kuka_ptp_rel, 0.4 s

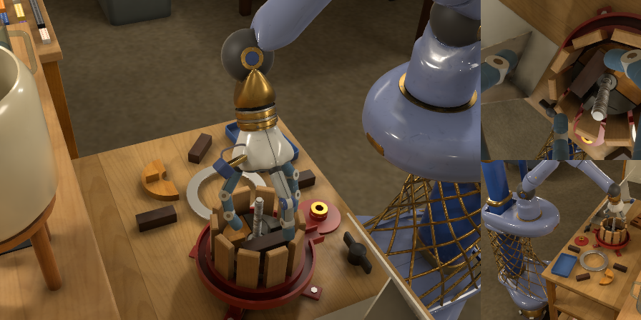R joints -16 35 -7 92 38 53 77, 555 208 197, 1 45 -89, -1 -89 -45, 93, tips 0 -55 147, 48 27 147, -47 27 146. Torso joints 517. Base. Camera 851 703 843, -32 -66 -68, -91 41 3

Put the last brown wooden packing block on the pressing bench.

PTP_REL {A1 0.56, A2 1.63, A3 0.68, A4 0.68, A5 1.01, A6 -2.02, A7 -1.71}
GRIP(93.5)
